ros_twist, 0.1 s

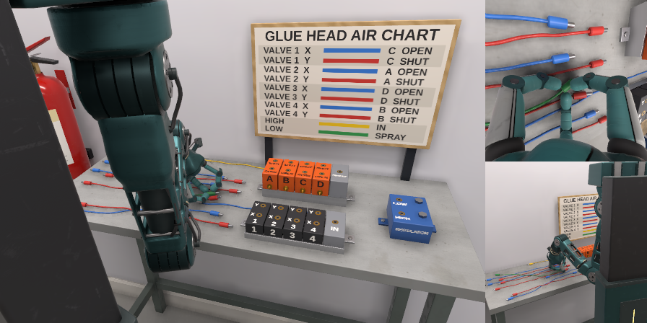R 392 160 5, 31 -34 -89, -35 -91 23, 18, tips 0 -18 137, 14 8 136, -15 9 136. Base. Camera -194 -362 534, 72 50 -48, 54 -84 -5

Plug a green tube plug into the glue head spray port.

twist: {linear: {x: -0.002, y: -0.004, z: -0.003}, angular: {x: 0.00, y: 0.00, z: 0.00}}
gripper: {position: 0.013}
thumb: {thumb_x: 0.000, thumb_y: 0.015, thumb_z: -0.003}
index: {index_x: -0.025, index_y: -0.011, index_z: -0.003}
middle: {middle_x: -0.019, middle_y: 0.014, middle_z: 0.000}
cmd_vel: {linear: {x: 0.000, y: 0.000}, angular: {z: 0.00}}
